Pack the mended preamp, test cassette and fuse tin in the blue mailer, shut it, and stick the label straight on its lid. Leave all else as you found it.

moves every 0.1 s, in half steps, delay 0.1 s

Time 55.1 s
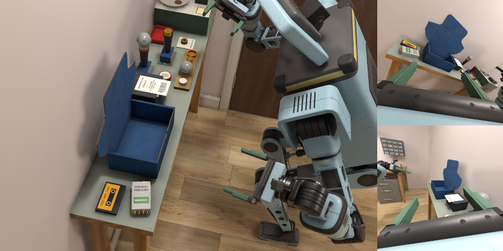C549 R541713553451508413416468545110e597777621 L546731412416518551542461582110e640781395

hold
B500502500
B499506501
B498512502
B497518503
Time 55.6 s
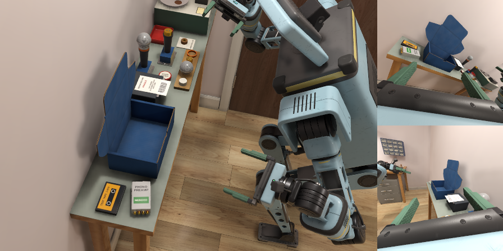C549 R541713550451508413416468544110e597777618 L546731410416518551541461582110e640781393

B496523504
B495528504
B495531504
B495533505
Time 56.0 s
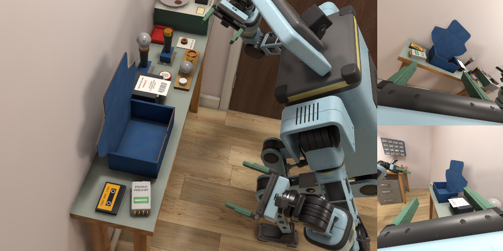C549 R540713539452508413416468544110e595777609 L546731399415518550541461583110e640781384

B494535506
B494535506
B494535505
B495533505
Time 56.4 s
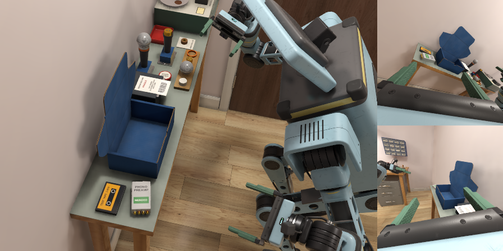C549 R538713521453508412415468542110e592777593 L547731381414518548539461583110e641781369

B495530505
B496526504
B496521503
B497516502
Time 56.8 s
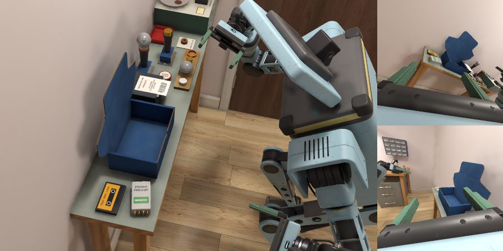C549 R537713507454508411414468541110e590777579 L547731367414518547538461584110e642781355

B498511502
hold
hold
hold
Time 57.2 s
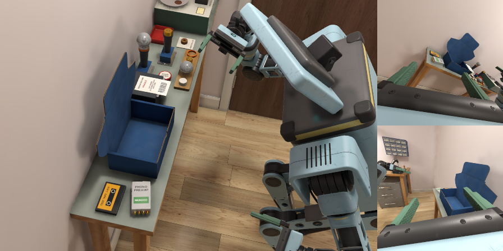C549 R536713502455509411414468541110e589777573 L548731362413518547538461584110e643781350

hold
hold
hold
hold
R488508511501512492500 L473506518503512503500
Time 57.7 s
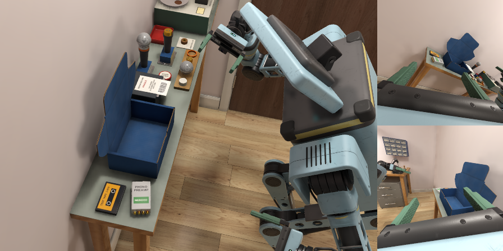C549 R536713503455508411414468541110e589777574 L548731363413518547538461584110e643781350

R478518522502524482494 L444514538504526506495
R469528529503532473500 L424520554504536506500
R463530534502538469494 L418520565504542508500
R462532536502540469500 L419516575501544509500
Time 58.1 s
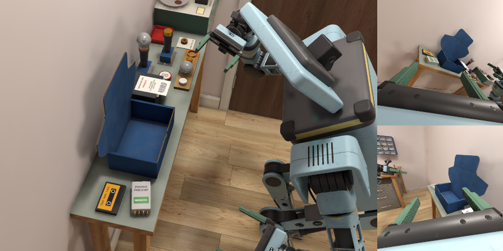C549 R532717507443516419418478553104e591775577 L538734370422513561553461575105e634782346

R464532536502540469496 L421512580497542508495
R466534537503542467500 L427510587491542507500
R468534537503542467496 L430510590485540507500
R469532536502538471500 L439508589481538506500
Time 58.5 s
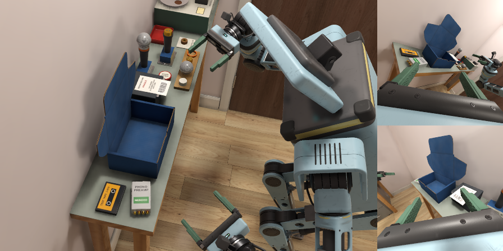C549 R524724514427533440435495576096e590770581 L521737387446511583577466555100e612777338

R471530534502536471496 L449508586479536505495
R476526532503532473500 L457510568477530505500
R478522526503528478500 L463512546475524504500e424436488
R481522523503526480496 L467512535475520504497
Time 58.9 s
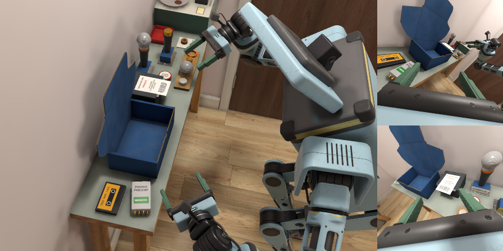C549 R518730522423551462458505591088e585765581 L509739405469523592590476536095e590762331

R480524527502528477500 L467518520471518505500
R477528530502532475500e477470498 L465524503463516502500e433468517
R474532531503536473496e482456509 L465526492460516501497e427488532
R473540535502538469500e485448514 L462530489455516501500e425488539
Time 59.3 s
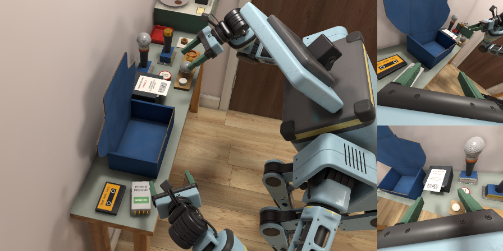C549 R513736528426564480480508598084e581760580 L502743410481543588595486527092e576752332

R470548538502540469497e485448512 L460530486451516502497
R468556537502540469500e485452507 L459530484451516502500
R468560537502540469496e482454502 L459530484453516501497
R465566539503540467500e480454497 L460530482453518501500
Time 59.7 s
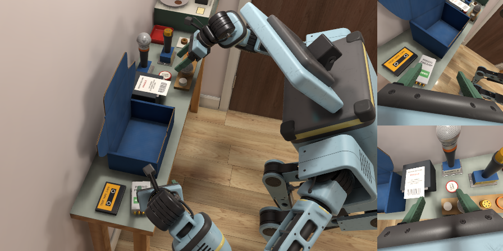C549 R506746536440580501512507599077e577749583 L493750407491571570598495518086e560749341

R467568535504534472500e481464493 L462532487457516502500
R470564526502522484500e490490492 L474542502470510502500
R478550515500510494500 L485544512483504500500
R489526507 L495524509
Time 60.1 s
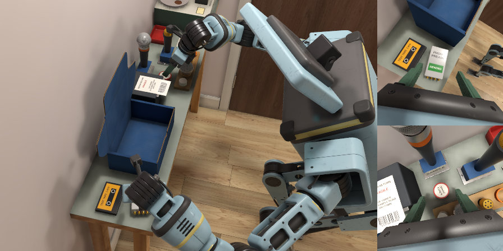C549 R499761543460590516537500593073e574742581 L485758405497588546600499508083e549745350

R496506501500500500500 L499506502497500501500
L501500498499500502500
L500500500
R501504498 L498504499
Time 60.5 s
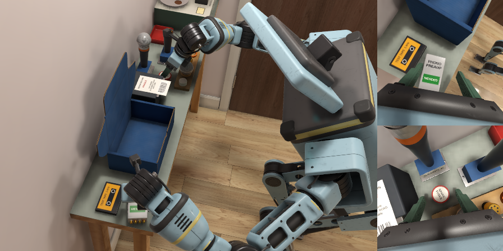C549 R497764544461591516539500592073e574744581 L485761406497590543600500507083e548746351

R501512496 L492512497
R501520498 L490522499
R496526501 L493532508
R490528503 L499538516
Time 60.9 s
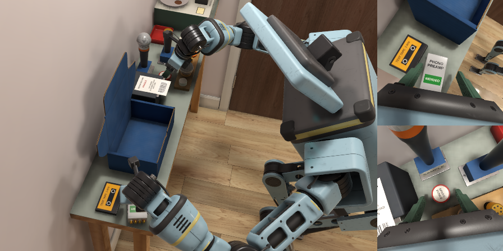C549 R498766544461591516539500592073e574745581 L483763405497590544600500507083e548747351

R488526504 L500540519500502500500
R490522505 L499534515
L499516508
hold
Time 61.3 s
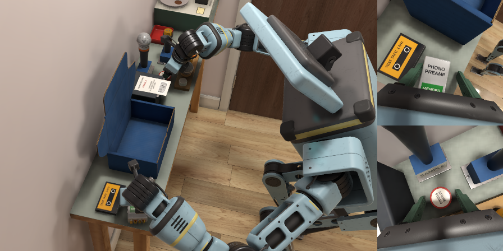C549 R495772545461591516539500592073e574747580 L483772409497590544600500506083e549750353

R498502499 L499502502
R498502499500500500473 L500502500500500500469
hold
hold
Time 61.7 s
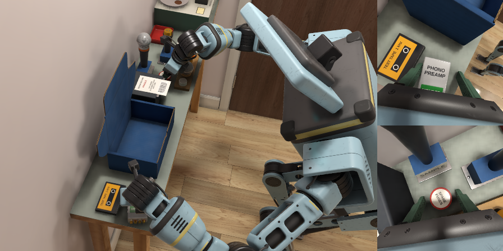C549 R495772545461591516539500592069e574747580 L483772409497590544600500506079e549750353

hold
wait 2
R500502500500500500497 L497502501500500500495
hold
hold
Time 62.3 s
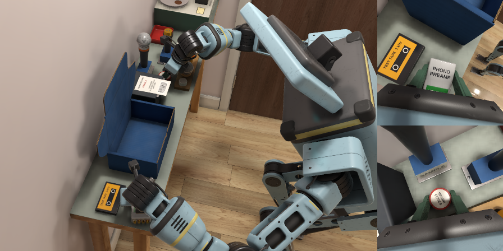C549 R495772545461590517539500592049e574747580 L483772409497590544600500506056e549750353

hold
hold
R507470492 L502468494
R515434482 L506434489
R514404467e478428497 L510402495499498502500
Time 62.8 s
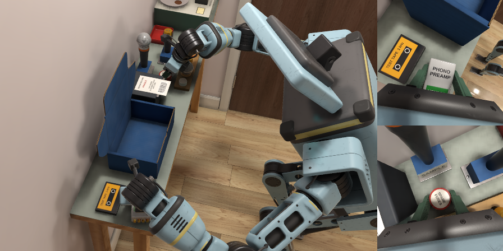C549 R497765543461590516539500592049e573744580 L483765408497590544600500506056e548748352

R510400453e475396493 L514392507500494500500e486444497
R498418427500498500500e466400471 L509406529500478500500e484448503
R487448402e457424447 L501432545500462500500
R478474388498498499500e449454423 L493466557500452500500
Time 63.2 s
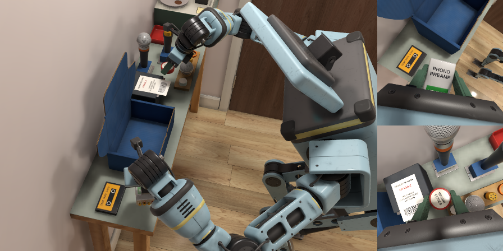C549 R497749530460590516538500593049e568728577 L485747412492590543598500518056e545739353

R475486383498496499500e450476413 L490488560502448501500
R475494383 L488500557502448501500
R476494386500496500500 L488502557500448500500
R479494402 L489500556500448500500
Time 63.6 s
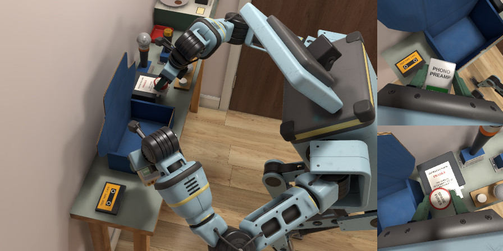C549 R492746505461591515536500593049e557721559 L483745424476590537584500554056e541739358

R484494425499498502500 L491500556500446500500
R492496457 L491500556500446500500
L490500558500448500500
L491500556502448501500e476478551
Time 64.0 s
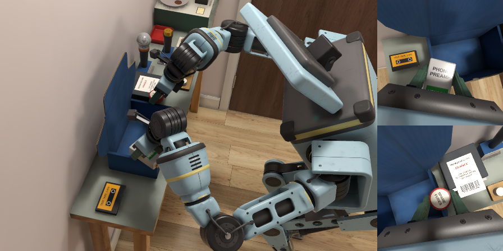C549 R489745491460591515535500594049e553718544 L481745438463590523553500585056e534738370

R499500502 L492500554502448501500e478470550
L495498545500456500500e480466546
L496500535500466500500e485470537
L498500518500480500500e493482519
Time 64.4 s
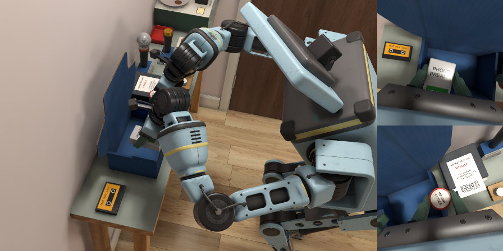C549 R489746492460591514535500594049e553718544 L479745448458590511525500597056e531732378

hold
hold
hold
L492532504
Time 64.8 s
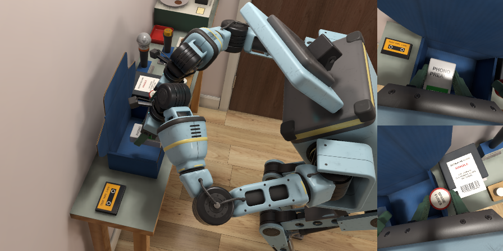C549 R489745491460591514535500594049e553718544 L479745449457590508519500598056e530730381

L485568507
L478592509
L477596511500498500500
L482582509
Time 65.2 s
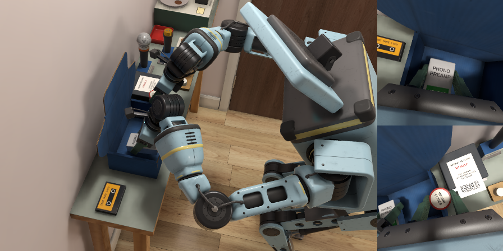C549 R489745492460591514535500594049e553718544 L475761451457590508519500598056e531736381

L488556504499500502510
L493526502
hold
hold
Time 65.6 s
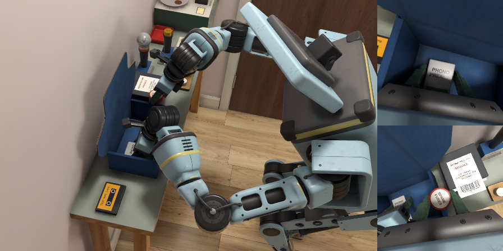C549 R489745492460591514535500594049e553718544 L473771452457590508518500598066e531742382

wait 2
L510466497
L518428496
L525400496
R499500496 L525394488500500500511
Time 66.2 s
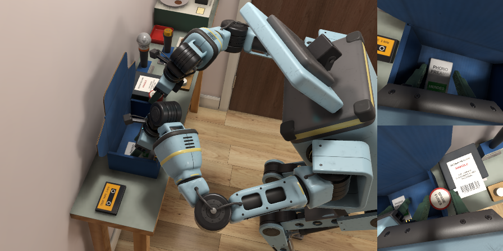C549 R489745492460591514535500594049e553718544 L475763451456590508518500598066e531739381

R493500472 L516414453501500503500
R485502446 L504444415502500507518
R476508422502502501500 L495476388502500511500
R472520416 L486498381504502514513
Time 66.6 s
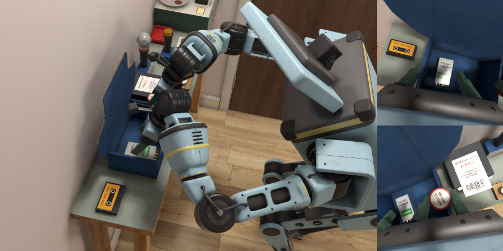C549 R487745486460591514535501594049e552718538 L479745442454588508518500598090e532731374

R472550441 L481516383504502514500
R471580473 L477530390502500513506
R473592497 L467560419500500511500
R479584505 L459584448500500506500
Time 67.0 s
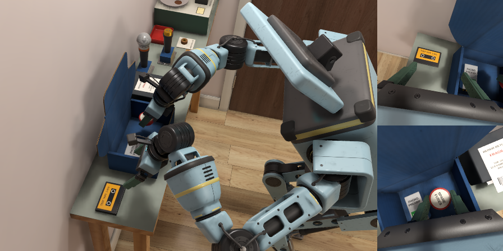C549 R481756473460591515536500593049e551721523 L475748416445583511519500598109e544735353

R485564507 L456582474e515524488
R490544505500500500511 L462564493499500502500
R495522502 L478534501
L494512500
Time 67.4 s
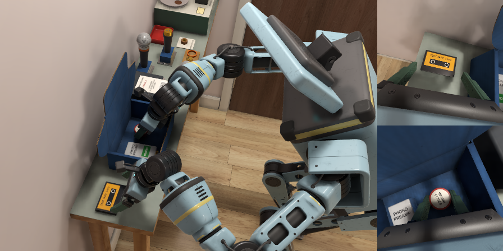C549 R477771474460591515536500593054e551729522 L466764409443581511519500598109e548741349

hold
L500500500
hold
hold
R507470498 L499502497
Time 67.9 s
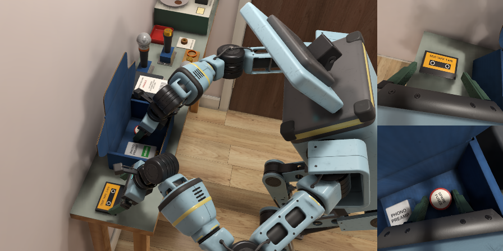C549 R477771474460590515536500593060e551729522 L465766409442581511519501598109e548741349

R515434495 L496508494502502501500
R522406491 L491516497
R526398492500498500500 L485522501500500500500
R523402508499486502500 L483526505
